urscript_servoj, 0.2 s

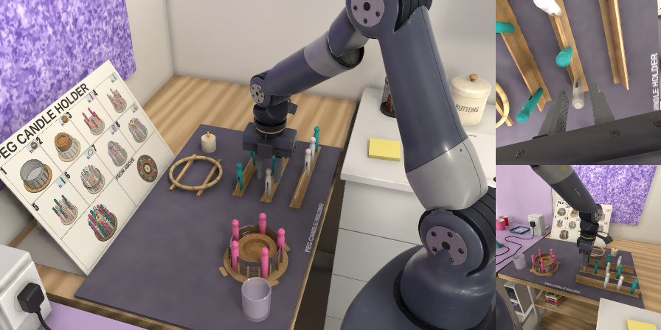R joints 5 39 90 0 50 58, 506 -40 874, 0 0 -100, -89 -45 0, 30. Torso joints 480. Base. Camera -78 623 1567, 56 -57 -60, -72 -70 -1
servoj([0.0901, 0.6870, 1.5785, -0.0007, 0.8740, 1.0106])
rq_move(186)
set_torso([0.480])
set_base([0.000, 0.000, 0.0000])

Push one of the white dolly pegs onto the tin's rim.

servoj([0.0929, 0.6826, 1.5851, 0.0075, 0.8670, 1.0026])
rq_move(232)
